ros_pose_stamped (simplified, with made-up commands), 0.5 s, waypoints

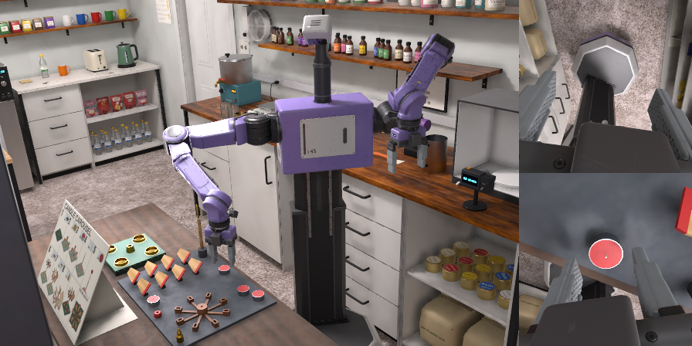R 369 -409 58, 0 0 -100, -39 -92 0, 52. L 424 183 357, 0 0 -100, 25 -97 0, 94. Base. Camera 1908 -370 987, -92 6 -38, 9 99 -7
right_pose: {position: {x: 0.3686, y: -0.4087, z: 0.0584}, orientation: {x: -0.980, y: 0.199, z: 0.000, w: 0.001}}
right_gripper: {position: 0.0524}
left_pose: {position: {x: 0.4242, y: 0.1834, z: 0.3572}, orientation: {x: 0.992, y: 0.125, z: -0.002, w: 0.000}}
left_gripper: {position: 0.0940}
base: {forward: 0.0000, left: 0.0000, turn_left: 0.000}

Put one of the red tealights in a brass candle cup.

right_pose: {position: {x: 0.3688, y: -0.4090, z: 0.0341}, orientation: {x: -0.980, y: 0.199, z: 0.000, w: 0.002}}
left_pose: {position: {x: 0.4240, y: 0.1833, z: 0.3573}, orientation: {x: 0.992, y: 0.125, z: -0.002, w: 0.000}}
